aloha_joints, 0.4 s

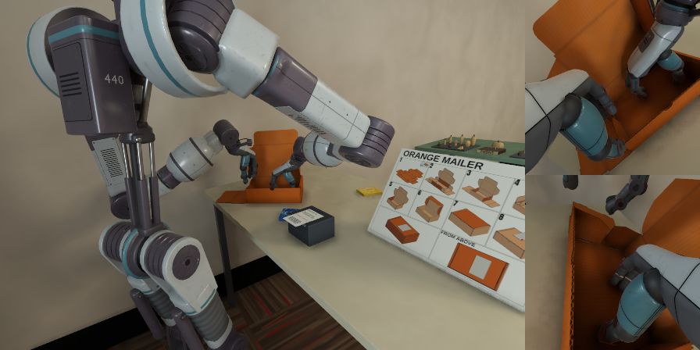R joints 54 35 -71 85 81 -50 -43, 629 -39 22, 2 1 -100, 18 98 1, 77, tips 21 8 153, 30 104 154, 6 105 154. L joints 15 18 -32 125 -6 -94 41, 517 74 126, 2 2 -100, -99 -12 -2, 50, tips 22 -23 153, 30 -93 155, 6 -93 155. Torso joints 571. Base. Camera -433 -581 481, 82 50 -29, 50 -86 -9
[0.257, 0.312, -0.563, 2.174, -0.102, -1.639, 0.721, 0.42, 0.022, -0.023, 0.153, 0.030, -0.093, 0.155, 0.006, -0.093, 0.155, 0.938, 0.604, -1.234, 1.487, 1.416, -0.876, -0.757, 0.64, 0.021, 0.008, 0.153, 0.030, 0.104, 0.154, 0.006, 0.105, 0.154, 0.571, 0.000, 0.000, 0.000]

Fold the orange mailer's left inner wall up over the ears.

[0.248, 0.596, -0.467, 2.213, 0.378, -1.326, 0.381, 0.42, 0.021, -0.024, 0.154, 0.030, -0.093, 0.155, 0.006, -0.093, 0.155, 0.928, 0.597, -1.238, 1.464, 1.411, -0.861, -0.780, 0.62, 0.021, 0.012, 0.153, 0.030, 0.105, 0.155, 0.006, 0.105, 0.155, 0.569, 0.000, 0.000, 0.000]
